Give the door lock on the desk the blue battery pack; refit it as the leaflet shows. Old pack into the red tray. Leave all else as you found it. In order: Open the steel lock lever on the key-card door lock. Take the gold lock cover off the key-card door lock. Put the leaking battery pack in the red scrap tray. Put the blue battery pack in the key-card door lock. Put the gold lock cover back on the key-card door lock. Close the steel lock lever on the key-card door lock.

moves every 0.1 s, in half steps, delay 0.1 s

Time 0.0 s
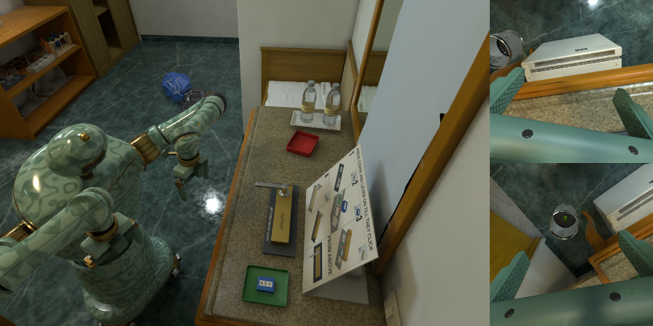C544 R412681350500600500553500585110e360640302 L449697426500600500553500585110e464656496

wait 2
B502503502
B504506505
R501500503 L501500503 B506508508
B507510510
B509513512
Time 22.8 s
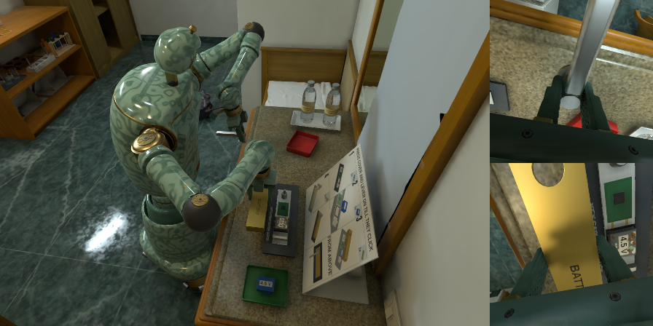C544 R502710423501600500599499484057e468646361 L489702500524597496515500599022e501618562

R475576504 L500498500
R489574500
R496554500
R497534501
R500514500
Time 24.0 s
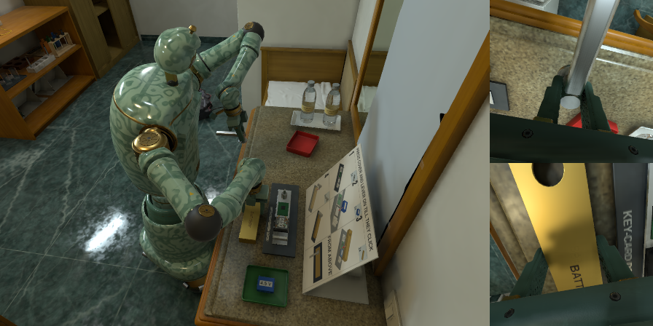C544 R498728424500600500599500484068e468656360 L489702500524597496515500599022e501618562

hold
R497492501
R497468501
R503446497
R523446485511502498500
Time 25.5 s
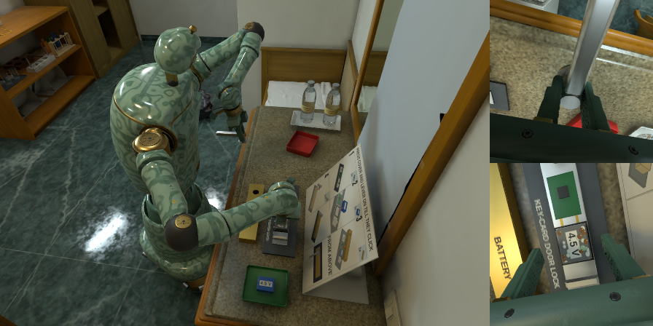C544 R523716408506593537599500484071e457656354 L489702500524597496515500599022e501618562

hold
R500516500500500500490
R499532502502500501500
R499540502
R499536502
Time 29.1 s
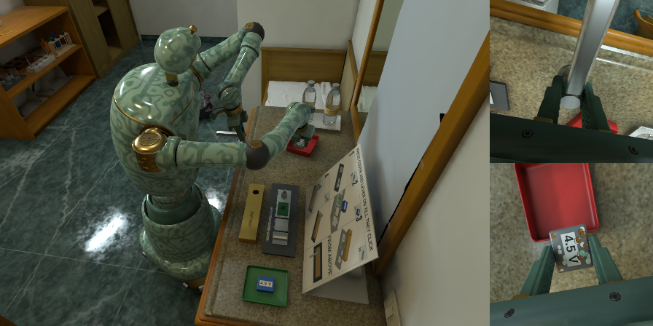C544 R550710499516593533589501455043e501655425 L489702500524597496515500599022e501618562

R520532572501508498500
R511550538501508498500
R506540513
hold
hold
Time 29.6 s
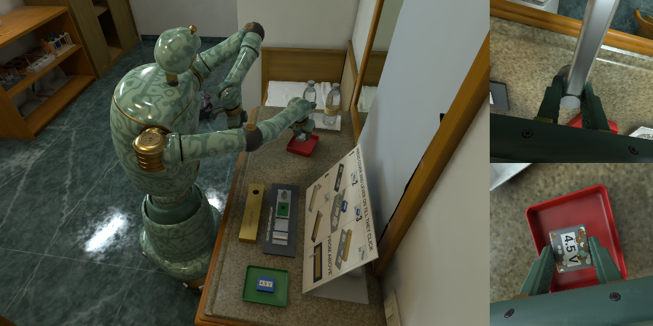C544 R555718519519593532585501448043e496661449 L489702500524597496515500599022e501618562

hold
hold
hold
R501500498
hold
R499498497
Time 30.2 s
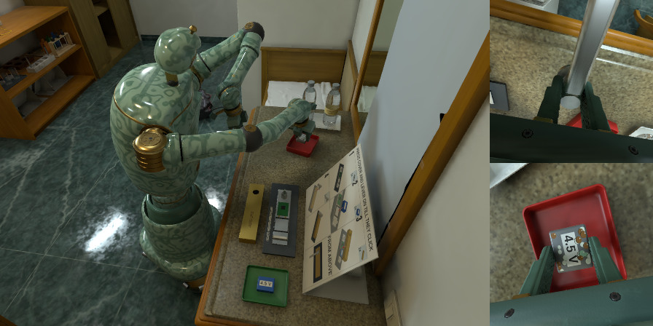C544 R556719519519593532585500448043e496661448 L489702500524597496515500599022e501618562

hold
hold
R503516499501500498500
R503534499
R501542498
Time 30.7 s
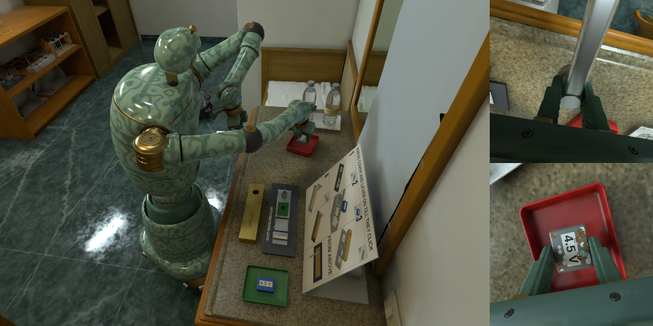C544 R556721518520593532585500448043e496662448 L489702500524597496515500599022e501618562

R500538500
R498524499
hold
hold
R500502500498500499512
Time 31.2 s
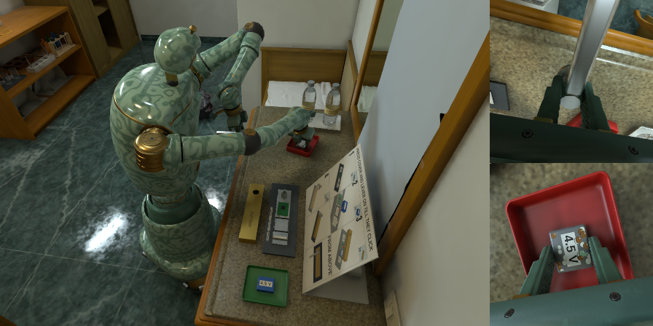C544 R556727518520592533585500448043e495666450 L489702500524597496515500599022e501618562

hold
hold
hold
R498494499
R500472500
R499446497
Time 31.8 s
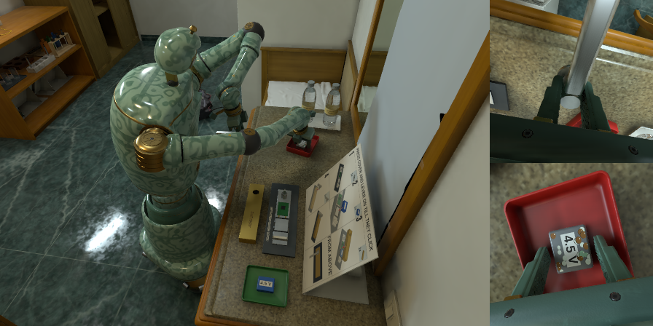C544 R556727518520593532585499448055e495666450 L489702500524597496515500599022e501618562

R497422490499498502500
R491416478497496503500
R482440444494494504500
R473472411494492504500
R470492393494492504500
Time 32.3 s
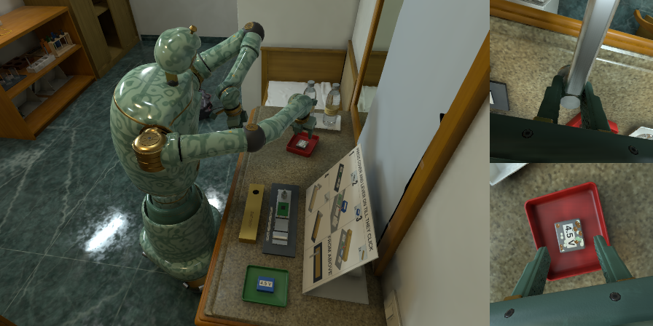C544 R554711513518594530587499450055e499655440 L489702500524597496515500599022e501618562

R468498392494492504500
R468500392494494504500
R467500389493494506500
R467500389493492506500
R467500389492492504500
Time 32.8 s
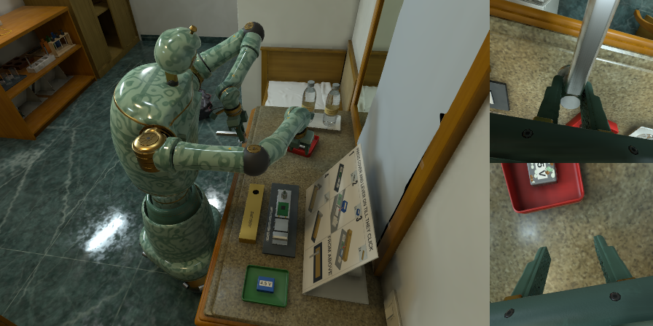C544 R546710484514595526590499455055e499652410 L489702500524597496515500599022e501618562

R468502392492494504500
R468502392493494506500
R467500389493492506500
R467500389492492504500
R468500390492494504500
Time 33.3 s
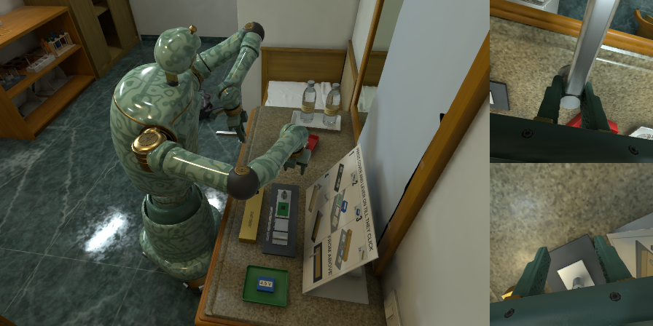C544 R539710458510597522592499461055e491649385 L489702500524597496515500599022e501618562

R467500389492494504500
R467500389492492504500
R467500389492492505500
R468500390492494505500
R468500390492494504500
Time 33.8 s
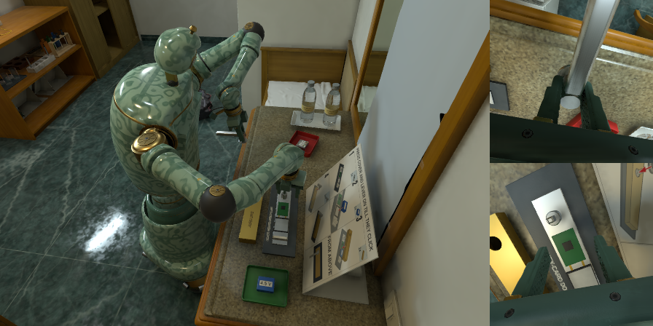C544 R529710427507598516595499467055e476647367 L489702500524597496515500599022e501618562

R467500389492492504500
R467500389492492504500
R467500389492494504500
R467498389493494502500
R467500389492494504500
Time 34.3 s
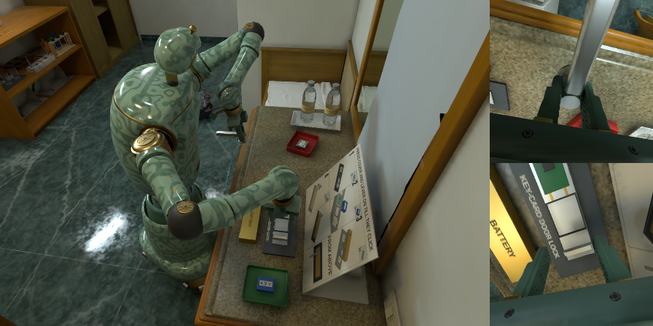C544 R521710398504599511596499473055e458646354 L489702500524597496515500599022e501618562

R468500390492494504500
R469500388492492504500
R467500389493492502500
R467504389491494501500
R468512396490494503500
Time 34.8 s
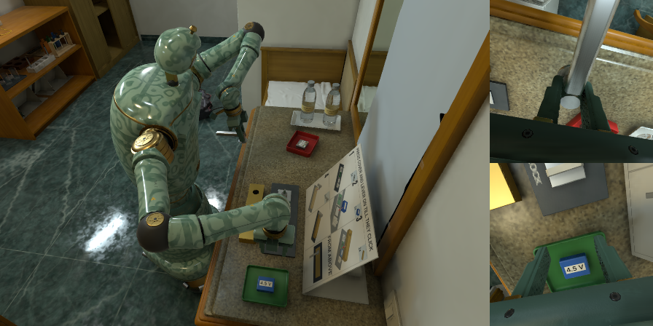C544 R513710372502600506598499479055e442648348 L489702500524597496515500599022e501618562

R478534428492494504500
R489552462495496502500
R495540485
R498514495498498499500
hold
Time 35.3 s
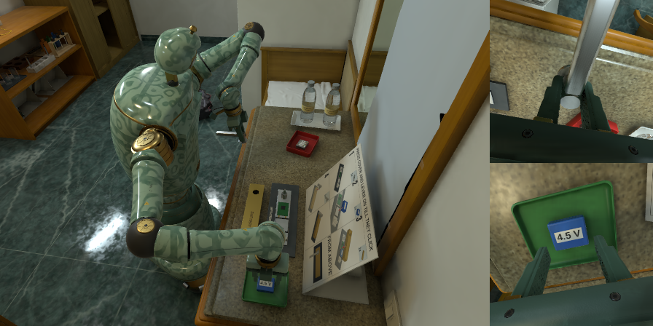C544 R508718353500600501599500483055e437650347 L489702500524597496515500599022e501618562

hold
hold
hold
R499498502
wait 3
R500500500500500500515
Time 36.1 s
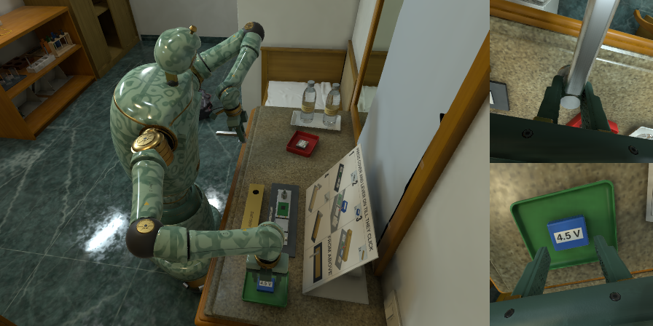C544 R508719353501600500599499484055e437650347 L489702500524597496515500599022e501618562

hold
hold
R497498501
R497508503
R497526507499500502500
R497540509
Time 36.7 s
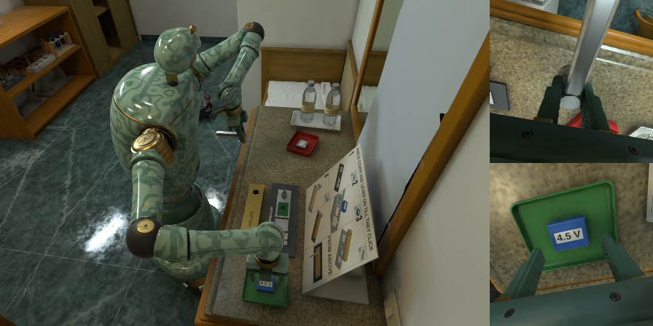C544 R508720353501600500599499484070e437651347 L489702500524597496515500599022e501618562

R498540506
R497528503
R497512501
hold
R500498500
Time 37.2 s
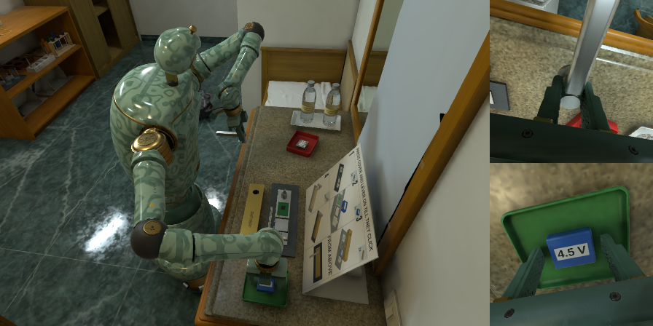C544 R507728355500600500599500484070e439652347 L489702500524597496515500599022e501618562

hold
R500498500498500499460
R499498502498500499460
R499500502500500500460
R500500500500502500490
R498490499500500500490e500492500
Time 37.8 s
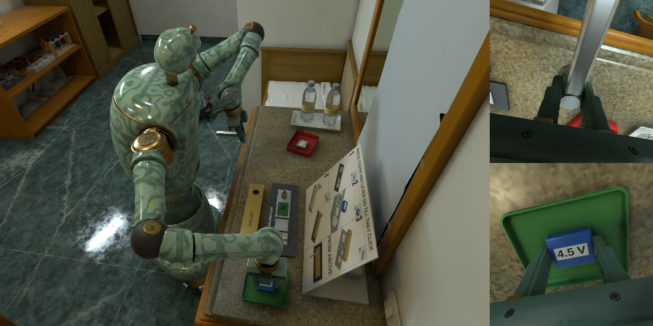C544 R508728355500600499599500484051e439652347 L489702500524597496515500599022e501618562

R498476499501500498490
R500464504501508498500
R501458509500522500500
R506462519500532500500
R509474533500536500500
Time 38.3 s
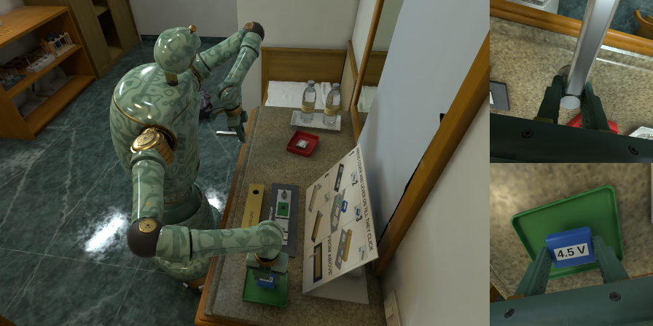C544 R508720356500600500596499473051e438650347 L489702500524597496515500599022e501618562

R512486543500536500500
R513494545500536500500
R514500548501538498500
R514500548501538498500
R514500548501536498500
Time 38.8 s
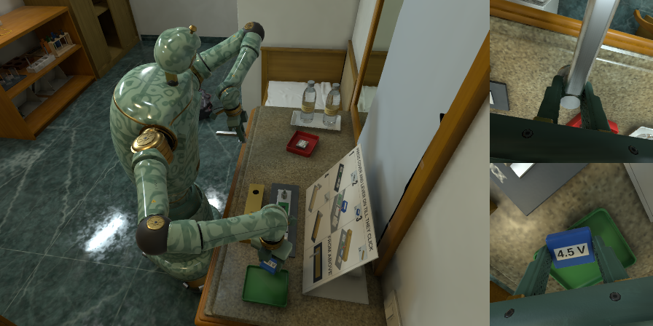C544 R511718367500600499582499442051e443650348 L489702500524597496515500599022e501618562

R514500548500538500500
R512500547500538500500e532494512
R512500549501536498500 Le502508501
R512498547501536498500
R514500548500538500500
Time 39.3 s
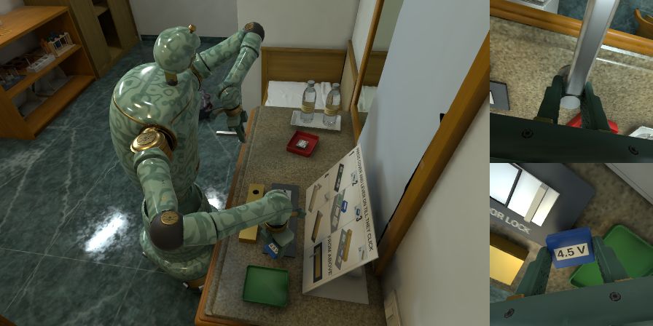C544 R515718379500600499560499420051e450649351 L489702500524597496515500599022e501618562

R514500548501538498500
R512500547501536498500e532496516
R512500547501536498500
R514500548500538500500
R514502548500538500500
